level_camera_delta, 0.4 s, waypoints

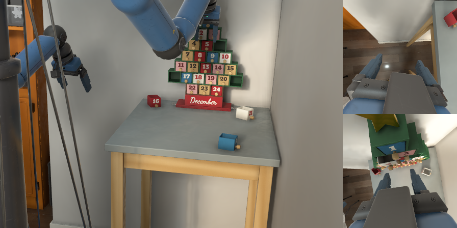R 134 206 1627, 7 87 48, 99 0 -16, 56. L -336 395 1578, 19 87 46, 92 0 -39, 94. Base. Camera 1259, 1 30 95, 100 -4 0

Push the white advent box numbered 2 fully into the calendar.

R515503519500500500500 L500500500 B500500500
